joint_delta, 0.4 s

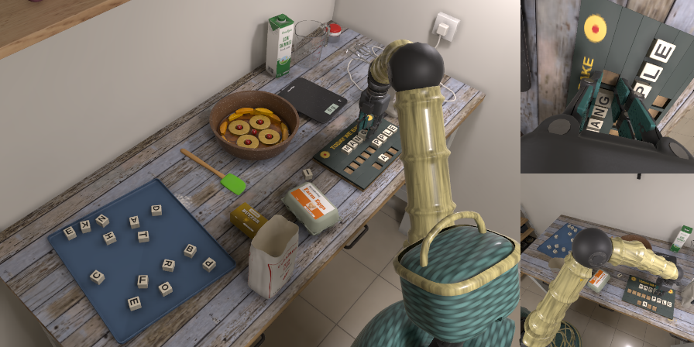R joints 150 23 -55 96 16 -50 31, 478 -808 46, 0 1 -100, -99 16 0, 27. Torso joints 481. Base. Camera 147 506 1217, 33 -59 -74, -85 -52 4

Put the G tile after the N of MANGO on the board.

R497503503503501507499473 B500500500
